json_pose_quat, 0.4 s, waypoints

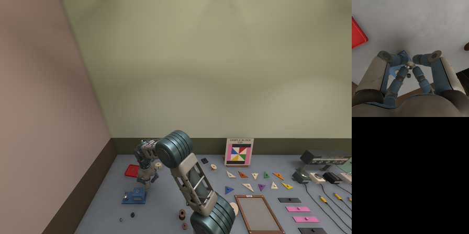R 433 401 142, 0 0 -100, -94 -35 0, 21, tips 0 -20 157, 20 0 157, 0 20 156, -21 0 157. Base. Camera 29 175 868, 85 11 -51, 13 -99 0
{"arm": {"position": [0.433, 0.401, 0.142], "rotation": [0.001, 0.821, -0.571, 0.002], "gripper": 0.021, "thumb": [0.000, -0.020, 0.157], "index": [0.020, 0.000, 0.157], "middle": [0.000, 0.020, 0.156], "ring": [-0.021, 0.000, 0.157]}, "base": [0.000, 0.000, 0.000]}

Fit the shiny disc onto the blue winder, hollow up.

{"arm": {"position": [0.388, 0.495, 0.133], "rotation": [0.001, 0.866, -0.500, 0.000], "gripper": 0.020, "thumb": [0.000, -0.019, 0.157], "index": [0.020, 0.001, 0.157], "middle": [0.000, 0.019, 0.156], "ring": [-0.020, 0.001, 0.157]}, "base": [0.000, 0.000, 0.001]}
